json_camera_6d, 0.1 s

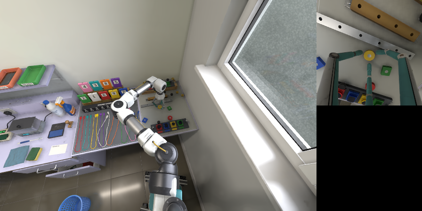R 15 4 1164, 0 55 83, 99 -9 7, 49, tips 0 -30 199, 27 16 199, -27 16 199. Base. Head -84 56. Camera 997, 0 -55 -83
{"arm": {"position": [0.015, 0.004, 1.164], "rotation": [-0.113, -0.829, 0.547, 0.994, -0.093, 0.065], "gripper": 0.049, "thumb": [0.000, -0.030, 0.199], "index": [0.027, 0.016, 0.199], "middle": [-0.027, 0.016, 0.199]}, "base": [0.000, 0.000, 0.000], "head": [-1.463, 0.978]}

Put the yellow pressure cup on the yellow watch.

{"arm": {"position": [0.015, 0.012, 1.174], "rotation": [-0.113, -0.830, 0.547, 0.994, -0.093, 0.065], "gripper": 0.048, "thumb": [0.000, -0.030, 0.199], "index": [0.027, 0.016, 0.199], "middle": [-0.027, 0.016, 0.199]}, "base": [0.000, 0.000, 0.000], "head": [-1.461, 0.978]}
